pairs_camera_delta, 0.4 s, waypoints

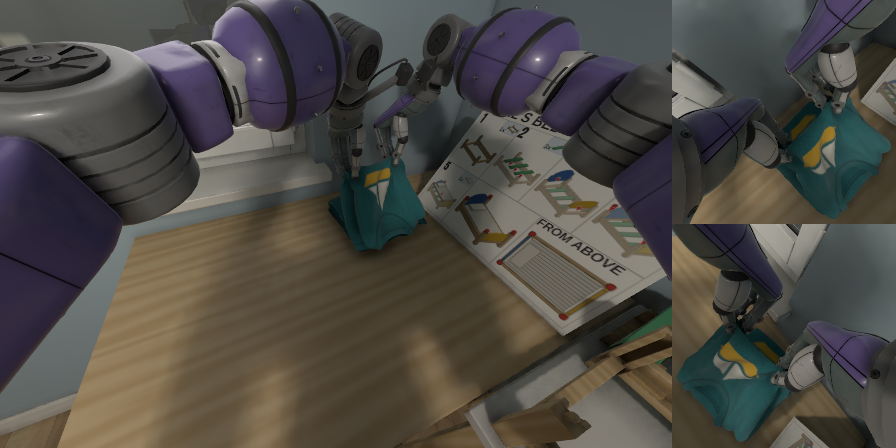R 128 -151 526, 10 88 47, -72 -26 64, 1, tips 20 34 125, 22 50 126, 6 49 125, -12 47 121. L 41 -116 491, 16 86 49, 21 45 -87, 2, tips 11 -34 125, 22 -50 126, 4 -52 126, -13 -47 122. Base. Head -12 42. Camera 1186, 0 -74 -67

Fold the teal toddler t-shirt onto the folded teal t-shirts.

R: position x=-7 y=+1 z=+21 rotation rx=-1.0 ry=+4.0 rz=+7.2 grip=-1 thumb thumb_x=+1 thumb_y=+40 thumb_z=-20 index index_x=-4 index_y=-24 index_z=-12 middle middle_x=-1 middle_y=-10 middle_z=-5 ring ring_x=+0 ring_y=+0 ring_z=+0 | L: position x=-7 y=+1 z=+20 rotation rx=+2.0 ry=-4.5 rz=-7.4 grip=-2 thumb thumb_x=+9 thumb_y=-39 thumb_z=-19 index index_x=-4 index_y=+23 index_z=-12 middle middle_x=+2 middle_y=+13 middle_z=-7 ring ring_x=+0 ring_y=+1 ring_z=+0 | base forward=+0 left=+0 turn_left=+0.0
